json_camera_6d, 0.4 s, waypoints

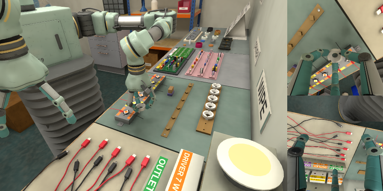R -246 44 403, 6 83 56, 73 -42 54, 142, tips 0 -82 147, 71 41 147, -71 41 147. L -12 40 653, 7 83 56, -63 47 -62, 34, tips 0 25 145, 22 -13 146, -21 -12 146. Base. Camera 470, -6 -83 -56
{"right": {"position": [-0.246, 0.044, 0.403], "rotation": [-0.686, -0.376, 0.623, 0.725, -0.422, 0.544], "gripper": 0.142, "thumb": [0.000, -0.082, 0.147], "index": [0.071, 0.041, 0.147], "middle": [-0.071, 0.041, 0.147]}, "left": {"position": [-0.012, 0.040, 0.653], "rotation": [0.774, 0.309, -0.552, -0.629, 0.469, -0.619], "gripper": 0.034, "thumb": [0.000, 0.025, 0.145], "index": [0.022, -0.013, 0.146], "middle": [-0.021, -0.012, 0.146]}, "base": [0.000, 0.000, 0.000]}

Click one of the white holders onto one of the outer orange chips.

{"right": {"position": [-0.246, 0.044, 0.403], "rotation": [-0.686, -0.376, 0.623, 0.725, -0.422, 0.544], "gripper": 0.142, "thumb": [0.000, -0.082, 0.147], "index": [0.071, 0.041, 0.147], "middle": [-0.071, 0.041, 0.147]}, "left": {"position": [-0.078, 0.042, 0.677], "rotation": [0.775, 0.316, -0.548, -0.629, 0.468, -0.620], "gripper": 0.019, "thumb": [0.000, 0.005, 0.136], "index": [-0.004, 0.004, 0.130], "middle": [0.005, 0.003, 0.131]}, "base": [0.000, 0.000, 0.000]}
